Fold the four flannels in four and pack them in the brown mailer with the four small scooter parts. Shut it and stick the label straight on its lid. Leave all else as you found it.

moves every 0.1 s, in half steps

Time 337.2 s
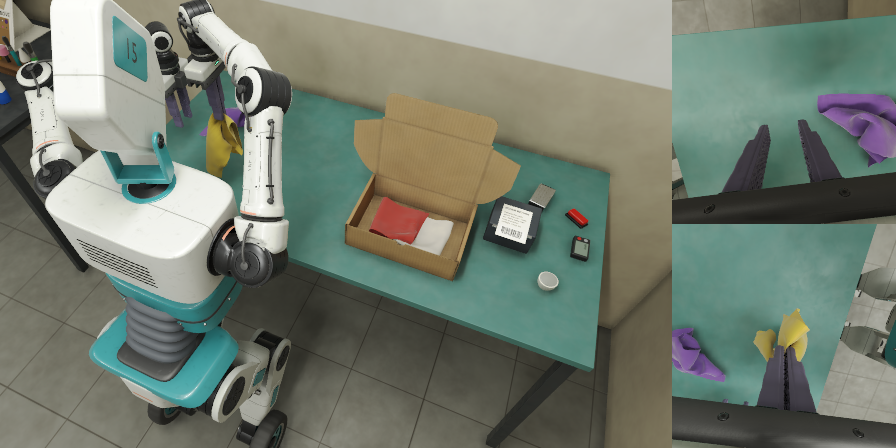C550 R425691498500600500467500406002e467628435 L385724536500600500533500594039e321666498

R513526497
R514522495
R516520494
R518520494
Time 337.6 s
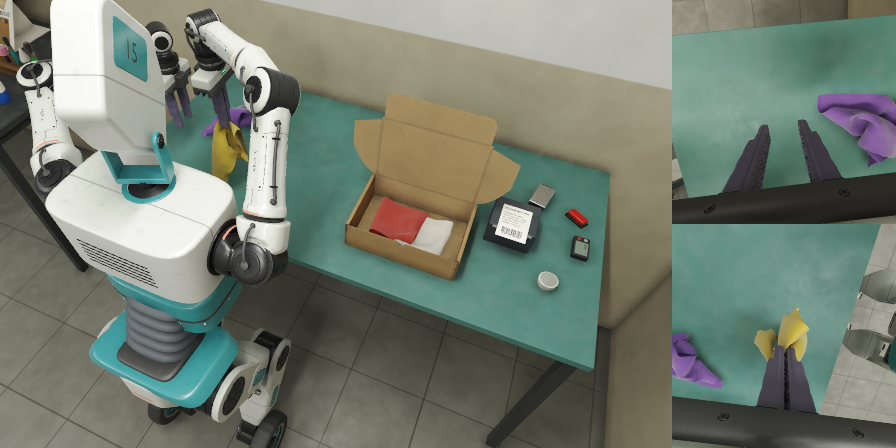C550 R428696497500600500467500406002e471627435 L385724536500600500534500594039e321666498

R522520493e516494492
R525518491
R529514490
R531514489
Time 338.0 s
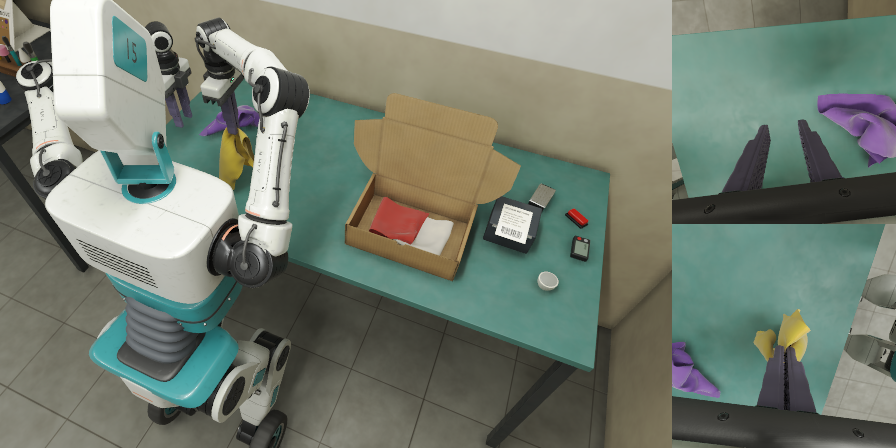C550 R433700495500600500467500406002e475626433 L385724536500600500533500594039e321666498

R534516488
R536516486
R539514485
R540514487
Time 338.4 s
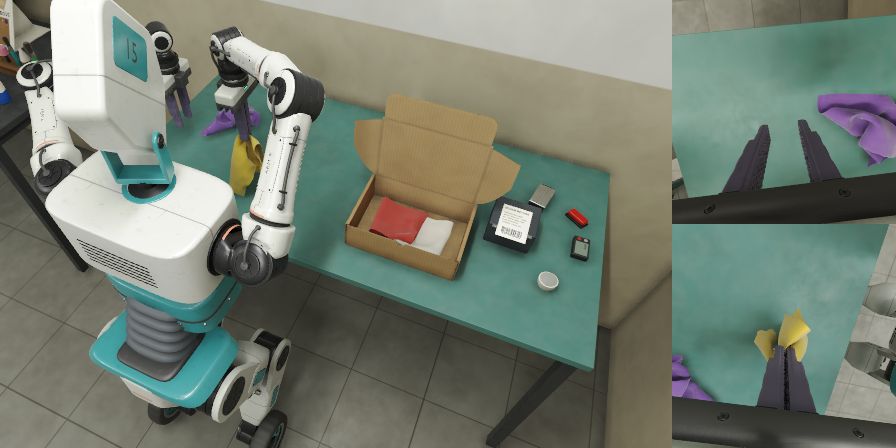C550 R441704492500600501467500406002e483626430 L385724536500600500533500594039e321666498

R538516486498502500500
R538516486e524496485
R536518486
R536518486
